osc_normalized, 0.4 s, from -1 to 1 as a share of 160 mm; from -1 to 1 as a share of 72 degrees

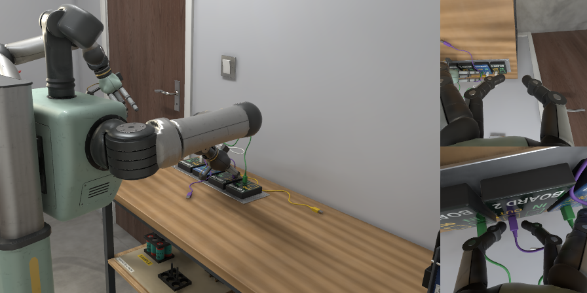R 720 -39 832, 76 -6 -64, 19 97 13, 25, tips 0 -22 145, 23 102 130, 0 21 147, -23 99 132. L 527 356 1040, 41 -15 -90, 34 94 0, 29, tips 0 24 145, 23 -103 129, 0 -23 147, -23 -103 129. Base. Camera -530 -946 1427, 75 59 -30, 62 -78 4

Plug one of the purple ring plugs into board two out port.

[-0.106, 0.009, 0.100, 0.000, 0.000, 0.000, 0.60, 0.000, -0.007, -0.007, 0.000, 0.000, 0.000, 0.000, 0.004, -0.003, 0.000, 0.012, -0.014, 0.030, -0.242, -0.095, -0.076, 0.112, 0.093, 0.53, 0.000, 0.000, 0.000, 0.000, 0.000, 0.000, 0.000, 0.000, 0.000, 0.000, 0.000, 0.000, 0.000, 0.000, 0.000]
